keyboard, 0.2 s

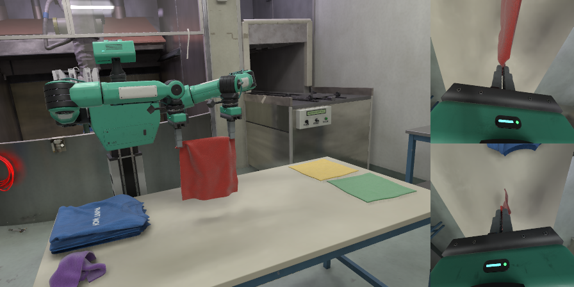R -160 254 1088, 0 100 0, -38 0 93, 3. L 49 255 1173, -1 100 1, -38 -1 93, 4. Base. Camera 1383, -2 23 97, 100 7 0

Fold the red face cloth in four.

R> d2 w2 L> d2 w3
